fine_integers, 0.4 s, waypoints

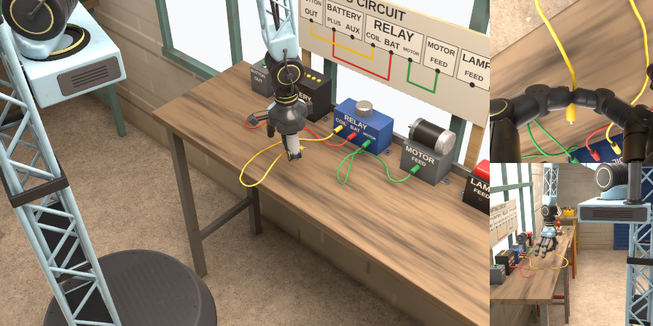R 523 -257 82, 3 1 -100, 32 95 2, 0, tips 0 -12 157, 30 97 175, 0 9 160, -30 97 175. Base. Camera -113 -1284 1114, 33 68 -66, 87 -49 -7
52313,-25726,8178,5032,30683,284,0,0,-1164,15730,3034,9681,17546,0,947,15984,-3034,9697,17510,0,0,0

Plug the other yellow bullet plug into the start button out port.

53666,-14173,8132,1948,31061,625,20,0,231,14825,3034,9604,17593,0,-1351,14485,-3034,9489,17597,-3,-3,0
